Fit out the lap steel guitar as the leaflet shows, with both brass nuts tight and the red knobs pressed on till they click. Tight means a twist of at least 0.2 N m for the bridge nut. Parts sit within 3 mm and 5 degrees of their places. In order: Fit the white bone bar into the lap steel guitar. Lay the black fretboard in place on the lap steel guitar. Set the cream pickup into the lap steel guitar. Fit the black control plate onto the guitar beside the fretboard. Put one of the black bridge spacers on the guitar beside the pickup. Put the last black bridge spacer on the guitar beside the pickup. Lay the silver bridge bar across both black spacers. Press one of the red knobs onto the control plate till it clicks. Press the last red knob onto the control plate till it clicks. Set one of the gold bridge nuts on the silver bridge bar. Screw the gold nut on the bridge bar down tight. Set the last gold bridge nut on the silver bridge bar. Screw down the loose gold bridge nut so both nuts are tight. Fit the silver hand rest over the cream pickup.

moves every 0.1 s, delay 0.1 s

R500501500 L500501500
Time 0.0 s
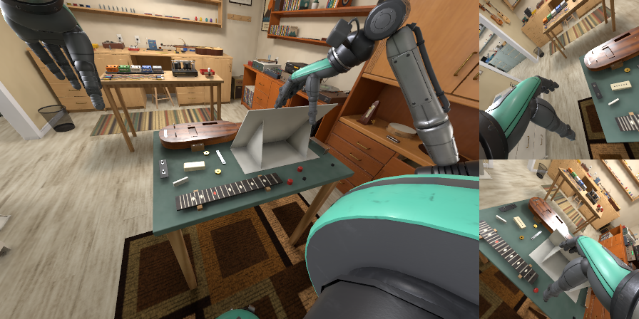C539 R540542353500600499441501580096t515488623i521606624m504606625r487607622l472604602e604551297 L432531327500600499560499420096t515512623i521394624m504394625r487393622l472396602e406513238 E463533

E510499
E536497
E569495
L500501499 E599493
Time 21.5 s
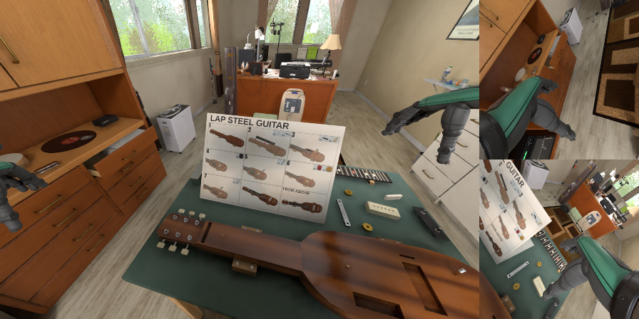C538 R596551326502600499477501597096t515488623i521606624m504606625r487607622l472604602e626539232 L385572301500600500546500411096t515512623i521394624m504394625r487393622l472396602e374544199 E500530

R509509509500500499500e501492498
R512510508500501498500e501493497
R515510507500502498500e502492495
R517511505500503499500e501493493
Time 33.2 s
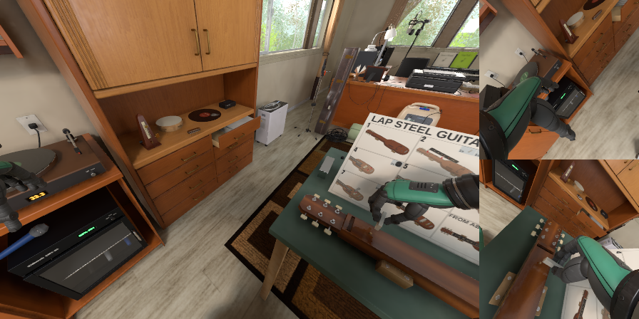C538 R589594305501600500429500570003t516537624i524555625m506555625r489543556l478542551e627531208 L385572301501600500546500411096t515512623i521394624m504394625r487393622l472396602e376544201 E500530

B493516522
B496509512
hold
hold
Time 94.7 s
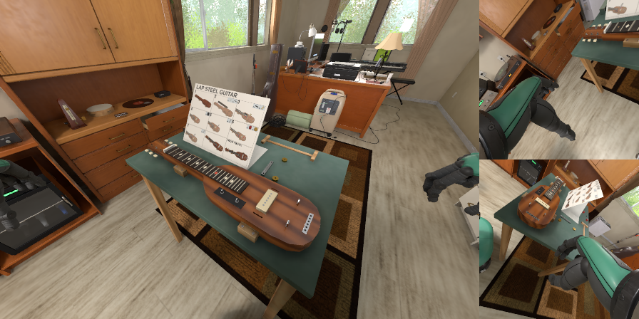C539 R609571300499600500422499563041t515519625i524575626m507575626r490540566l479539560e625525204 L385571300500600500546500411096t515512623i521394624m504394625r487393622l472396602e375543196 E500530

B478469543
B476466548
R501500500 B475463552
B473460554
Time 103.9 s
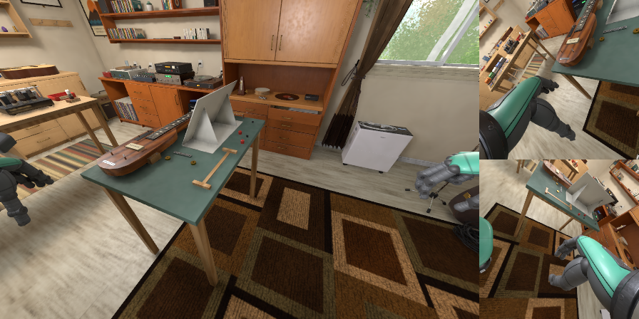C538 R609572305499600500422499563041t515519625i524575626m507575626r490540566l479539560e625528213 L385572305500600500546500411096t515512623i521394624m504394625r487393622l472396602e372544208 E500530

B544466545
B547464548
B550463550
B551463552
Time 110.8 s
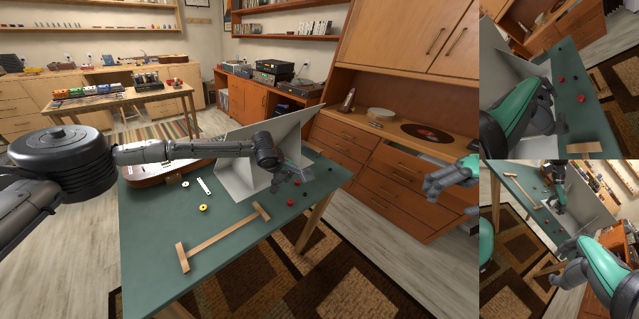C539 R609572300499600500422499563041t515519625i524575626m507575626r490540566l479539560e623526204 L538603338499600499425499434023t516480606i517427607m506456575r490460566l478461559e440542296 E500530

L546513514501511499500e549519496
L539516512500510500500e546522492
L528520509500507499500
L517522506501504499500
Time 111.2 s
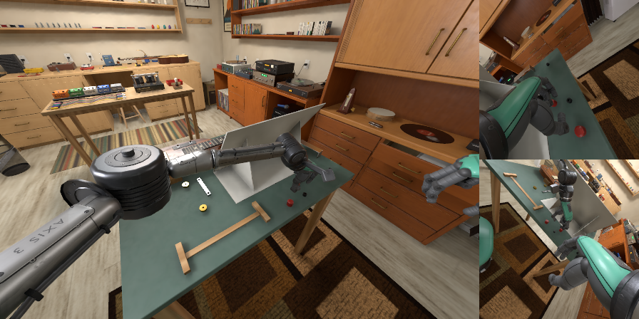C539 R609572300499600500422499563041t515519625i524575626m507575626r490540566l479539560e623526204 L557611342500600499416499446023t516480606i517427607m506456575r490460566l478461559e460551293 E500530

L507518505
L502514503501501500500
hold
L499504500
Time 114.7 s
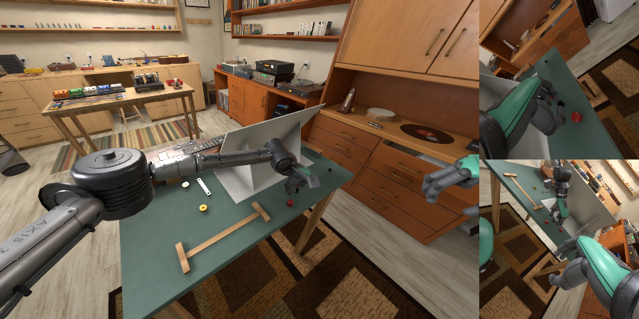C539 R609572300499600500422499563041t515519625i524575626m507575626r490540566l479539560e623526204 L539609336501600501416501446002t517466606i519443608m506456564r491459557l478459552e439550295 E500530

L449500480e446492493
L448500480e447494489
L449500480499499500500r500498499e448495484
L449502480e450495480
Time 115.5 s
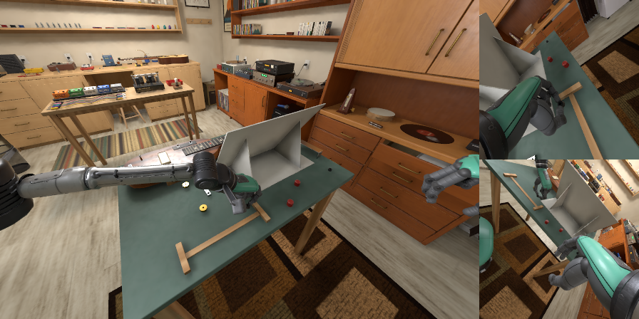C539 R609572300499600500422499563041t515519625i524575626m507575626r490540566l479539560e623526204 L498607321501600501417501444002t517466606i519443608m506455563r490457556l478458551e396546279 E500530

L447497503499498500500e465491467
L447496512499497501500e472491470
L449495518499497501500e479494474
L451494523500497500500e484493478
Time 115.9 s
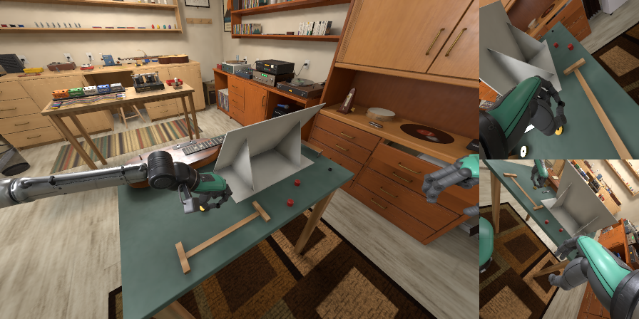C539 R609572300499600500422499563041t515519625i524575626m507575626r490540566l479539560e623526204 L473605325500600500420500440002t517466606i519443608m506455563r490457556l478458551e384544266 E500530

L452495525500496500500
L453494526500496500500
L453494526500496500500
L453494526500497500500
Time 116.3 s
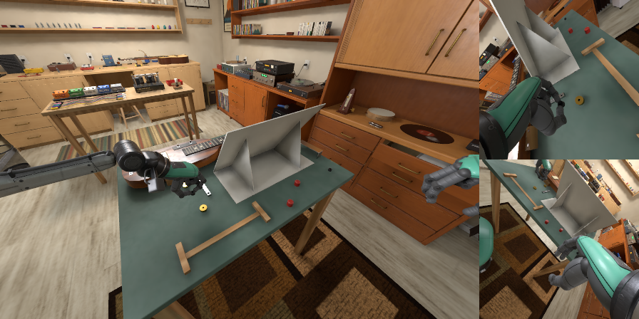C539 R609572300499600500422499563041t515519625i524575626m507575626r490540566l479539560e623526204 L455602335501600500423501437002t517466606i519443608m506455563r490457556l478458551e379543259 E500530

L453494525500497501500
L453494525500496501500
L453494525500496500500
L453494526500496500500e501496502
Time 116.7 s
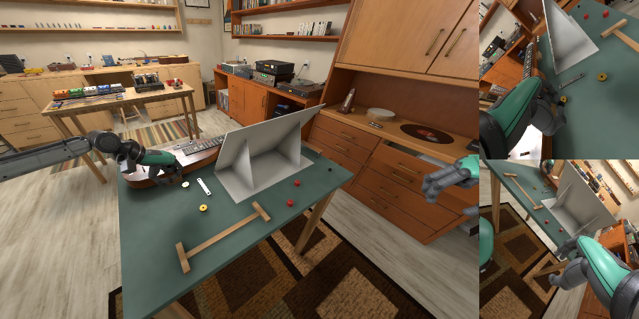C539 R609572300499600500422499563041t515519625i524575626m507575626r490540566l479539560e623526204 L433599347501600500427501432002t517466606i519443608m506455563r490457556l478458551e378543257 E500530

L454494525500496500500e503496506
L457494524500497500500e504498507
L462497521500497500500e505500508
L468500517e505500508
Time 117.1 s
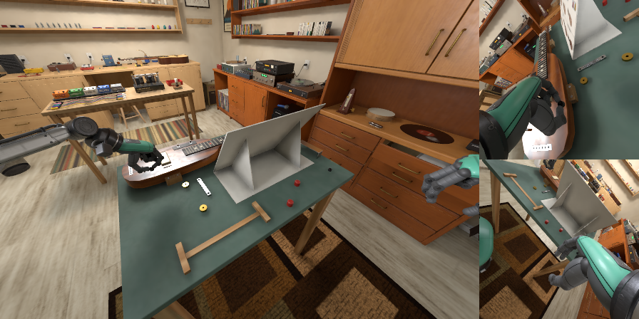C539 R609572300499600500422499563041t515519625i524575626m507575626r490540566l479539560e623526204 L416597356501600500430501429002t517466606i519443608m506455563r490457556l478458551e380542260 E500530

L475501514501498501500t501498499i500506497
L484505509
L492507505500499500500
L497506501
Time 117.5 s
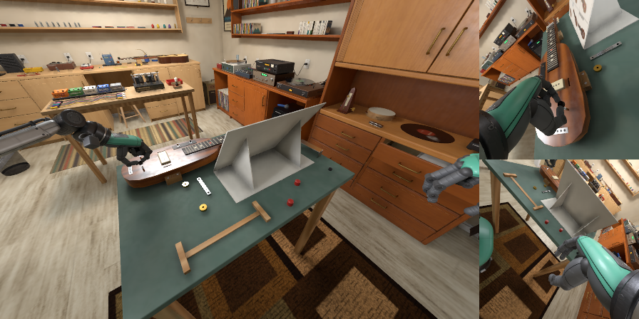C539 R609571300499600500422499563041t515519625i524575626m507575626r490540566l479539560e623526203 L407597361501600500431501427003t518466606i518443608m506455563r490457556l478458551e382542263 E500530

L499503500
hold
hold
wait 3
L499502501500500501500
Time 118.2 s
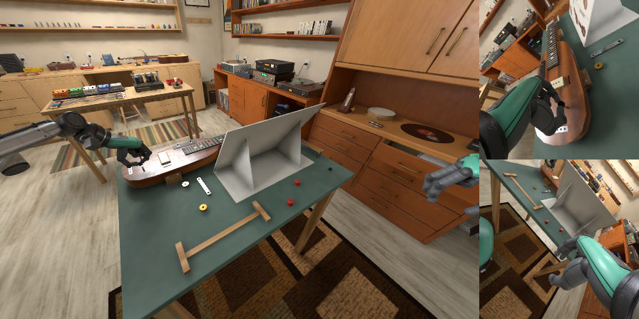C539 R609571300499600500422499563041t515519625i524575626m507575626r490540566l479539560e623526204 L406598362501600500432501427003t518466606i518443608m506455563r490457556l478458551e382543263 E500530

L499504502500500504500
L499505503500500504500
L500504502501500503500
L500504501
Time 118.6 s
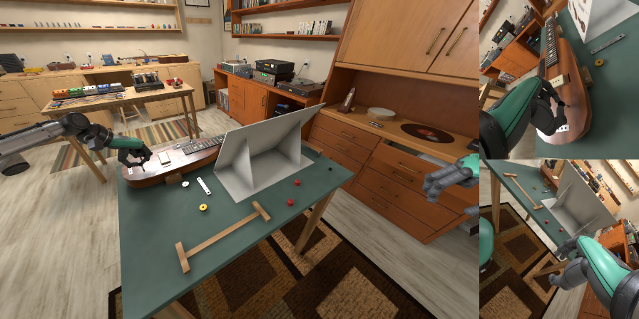C539 R609571300499600500422499563041t515519625i524575626m507575626r490540566l479539560e623526203 L406600363496600501432498427003t518466606i518443608m506455563r490457556l478458551e382543264 E500530

L500504499500500500500
L500504499
L500504500
L500504500
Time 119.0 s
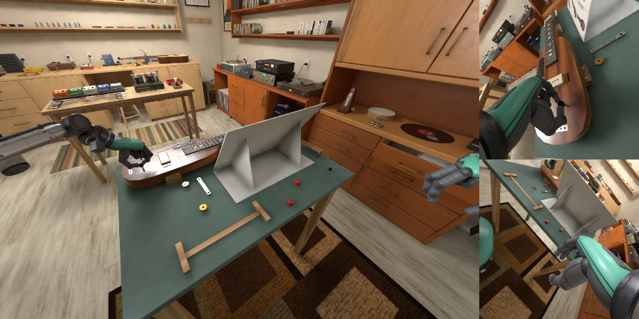C539 R609571300499600500422499563041t515519625i524575626m507575626r490540566l479539560e623526204 L406601362496600501432498427003t518466606i518443608m506455563r490457556l478458551e382543264 E500530

L500505500
L500506500
L500507500
L500507500
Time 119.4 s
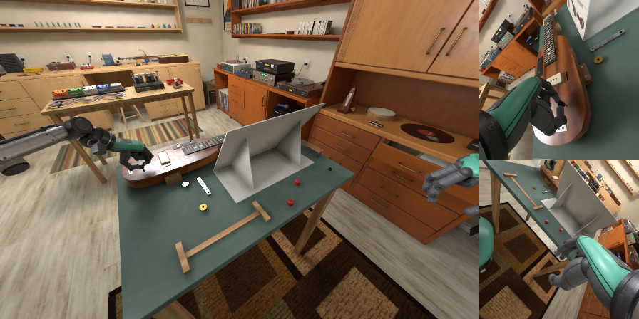C539 R609571300499600500422499563041t515519625i524575626m507575626r490540566l479539560e623526204 L406603362496600501432498427003t518466606i518443608m506455563r490457556l478458551e383544264 E500530

L500507500
L500507500
L500507500
L500506500
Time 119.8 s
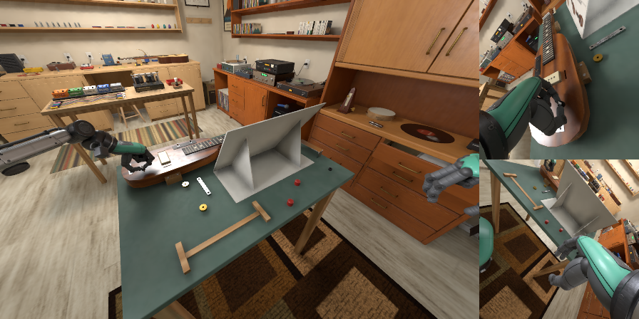C539 R609571300499600500422499563041t515519625i524575626m507575626r490540566l479539560e623526204 L406606362496600501432498427003t518466606i518443608m506455563r490457556l478458551e383545265 E500530

L500505500
L500504500
L500503500
L500502500
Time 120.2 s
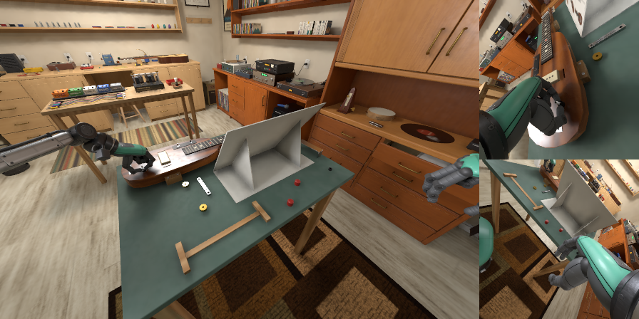C539 R609571300499600500422499563041t515519625i524575626m507575626r490540566l479539560e623526204 L406607362496600501432498427003t518466606i518443608m506455563r490457556l478458551e383545265 E500530

L500502500
hold
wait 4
L499502499
hold
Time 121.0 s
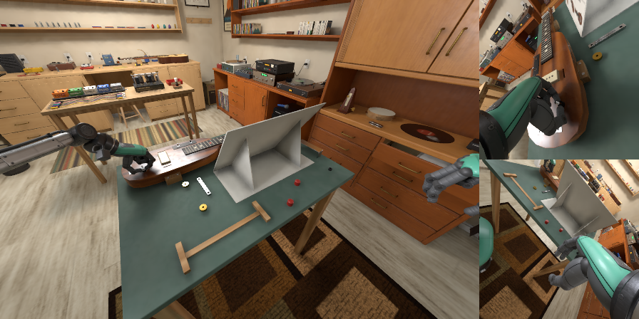C539 R609571300499600500422499563041t515519625i524575626m507575626r490540566l479539560e623526204 L406607362496600501432498427003t518466606i518443608m506455563r490457556l478458551e383545265 E500530

hold
L500502500
hold
Rt500497500i499503500m499498498
Rt500489501i498512501m498484490
Rt500479500i495523500m498474474
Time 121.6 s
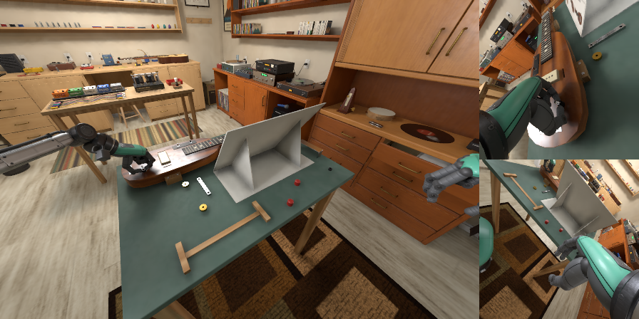C539 R609571300499600500422499563047t515512625i523583627m506564619r490540566l479539560e623526204 L406607362496600501432498427003t518467606i518443608m506455563r490457556l478458551e383545265 E500530

Rt500474498i494525498m500473460
Rt500480497i494518497m499486463
Rt500489498m500495480
Ri497502499m501499491
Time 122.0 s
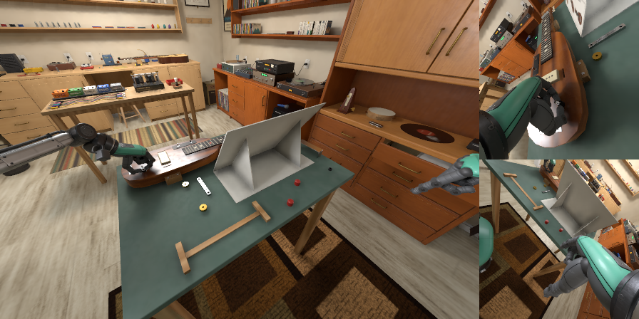C539 R609571300499600500422499563071t515489623i516606624m505544579r490540566l479539560e623526204 L406607362496600501432498427003t518467606i518443608m506455563r490457556l478458551e383545265 E500530

Rm501500496
Rt500506501i499498500 Lt499498499
R499504506500503500500t500512502i500494502 Lt500499499i501502499
R498509515500506500500t500514500i500489501 Lt500501500i500499500
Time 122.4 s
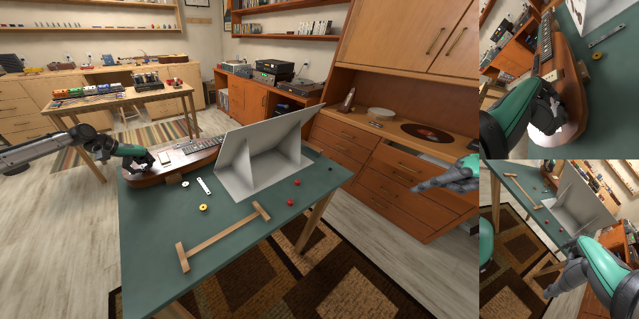C539 R609572301499600500423499564064t515494624i515603624m506544575r490540566l479539560e623526204 L406607362496600501432498427003t518466606i518443608m506455563r490457556l478458551e383545265 E500530

R497515525500510500500t500512496i500485498 L500501500
R496520534500514500500t500511490i500488495 Lt500502500i499498500
R496521536500517500500t501512484i500490488 L500500501t500503500i499498500
R496519533501518500500t501510487i501489485 Lt500505500i499495499m500500501
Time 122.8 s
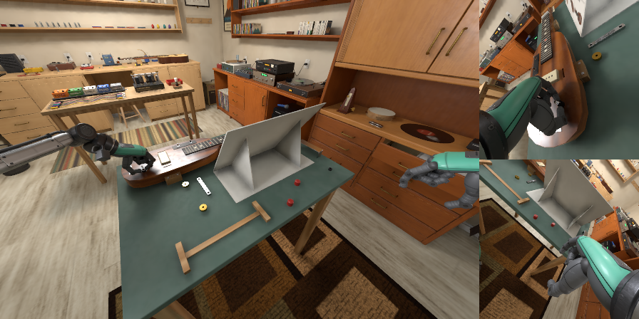C539 R608579313498600499437499578038t516511615i515585619m506544575r490540566l479539560e625529212 L406607362496600500432498427006t518469606i518441608m506455563r490457556l478458551e383545264 E500530

R496516527501519499500t501508491i501489488 L499495499t499506500i499493499m500501505r500501502l500500503
R496513522501519499500t500504497i500497494 L499489496t499502500i499494500m500500506r500502506l501502505
R496511518501519500500t500503499i500498499 L497486490m500500506r500501505l500501503
R497509516501518500500i500498500m500500499 L495486484t500499500m500500506r500503504l501502504
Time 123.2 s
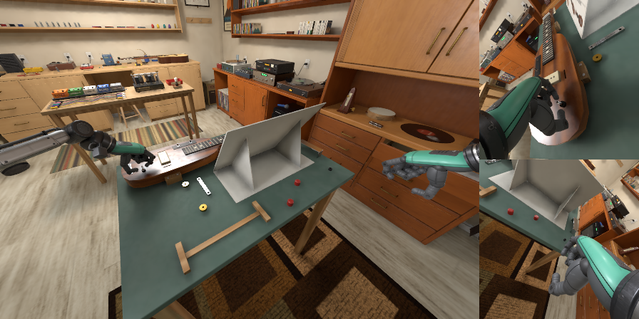C539 R606585324499600500464499593026t516519607i516576608m506544575r490540566l479539560e626531218 L405602360496600501432498427013t517473606i517434608m506456570r490459561l478460555e381544262 E500530

R497509515500518500500t500504499i501495499m500500498r500500498l500500498 L492485478m500501505r500502504
R497509515500518500500t500501500i500499500m500499500r500500501l501500500 L491484473499500499500l501501503
R497508515501519500500t500502499i500498499m500499500r500501500 L489483467
R498508514501519500500t500499500i500501500m500500501r500500501l500500501 L487483462r500499501l500500502
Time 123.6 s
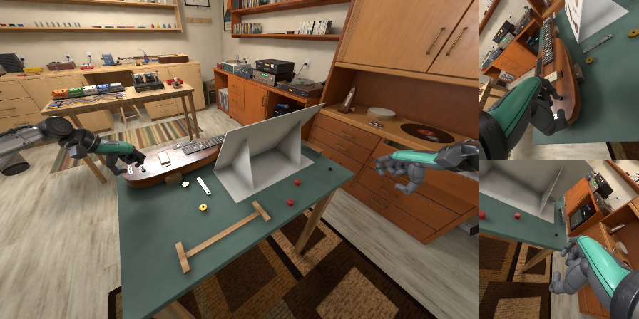C539 R605588331499600501490499600021t516522606i517573607m506543574r490540566l479539560e626534223 L401595347497600501432498427013t517473606i517433608m506457574r490461564l479461559e375541251 E500530

R497509514500518500500 L486482459500500499500r500499501l500500501
R497509515500518500500 L486481456r500499501
R497509516500519499500 L485481456499501499500
R497510516500519499500 L485481456r500500501
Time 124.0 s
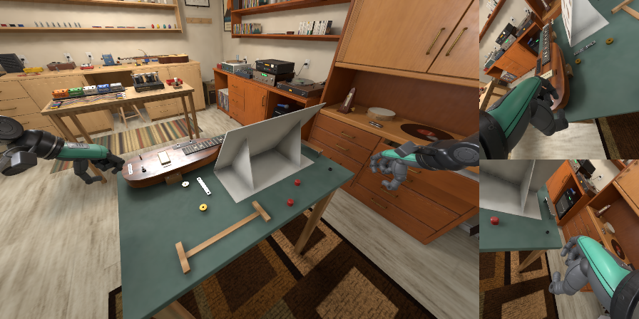C539 R603592338499600501517499598023t516521606i517573607m506544575r490540566l478539560e626539230 L394586329497600501431499427013t517473606i517433608m506457574r490460566l479461559e370539233 E500530

R497510518501519500500 L485481456499500498500
R498510520501519500500 L486481456
R497511523500518500500e491517531 L487483460e502500463
R496513527499518500500 L488485464
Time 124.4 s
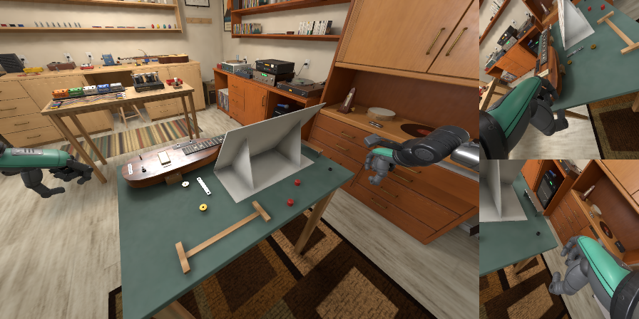C539 R603595345499600501541499591023t516521606i517573607m506544575r490540566l478539560e624547241 L389579313498600501432499427013t517473606i517433608m506457574r490460566l479461559e370537215 E500530

R496514529500518499500 L490488471499501499500
R496515527500518499500 L491491477
R497514525500518500500 L494493483499500499500
R497514523500519500500 L496495488
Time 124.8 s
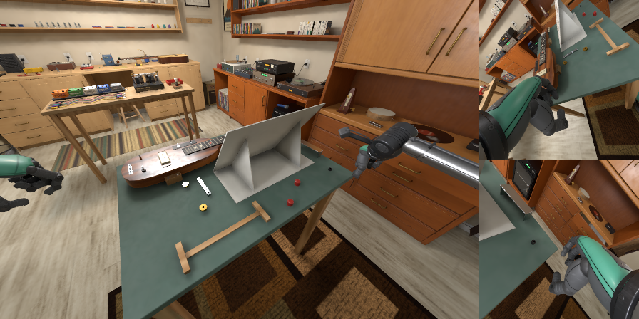C539 R601601358499600501566500575023t516521606i517573607m506544575r490540566l478539560e616555256 L386574302499600500432500427013t517473606i517433608m506457574r490460566l479461559e371537205 E500530

R497513522500519499500 L498498494
R497513522500518499500 L499500498
R497512522501518500500
R497513521501518500500
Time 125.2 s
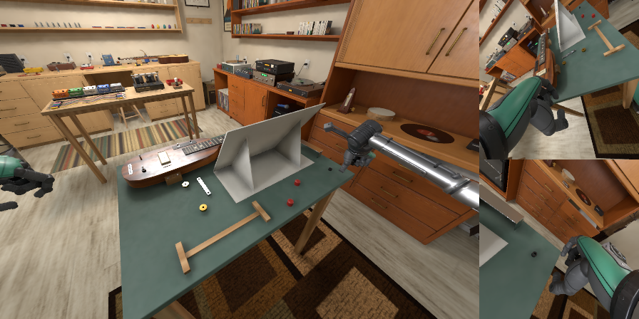C539 R599607367500600501584500554023t516521606i517573607m506544575r490540566l478539560e605560269 L385573301500600500431500427013t517473606i517433608m506457574r490460566l479461559e372537204 E500530

R497512520500517500500
R497512518500515500500
R496512516500512499500
R496513515500510499500
